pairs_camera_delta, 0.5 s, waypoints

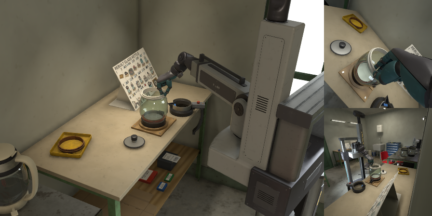R 10 -78 1886, -1 87 49, -98 -10 17, 0, tips 15 42 121, 23 59 122, 6 54 123, -8 28 64, -17 31 57. Base. Camera 1041, 3 -88 -47

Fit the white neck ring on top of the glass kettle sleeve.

position x=+1 y=+6 z=+2 rotation rx=+1.1 ry=-1.1 rz=+2.0 grip=+1 thumb thumb_x=+0 thumb_y=-1 thumb_z=+0 index index_x=+1 index_y=+1 index_z=+0 middle middle_x=+0 middle_y=+1 middle_z=+0 ring ring_x=+0 ring_y=+0 ring_z=+1 little little_x=+1 little_y=+0 little_z=+0 | base forward=+0 left=+0 turn_left=+0.0
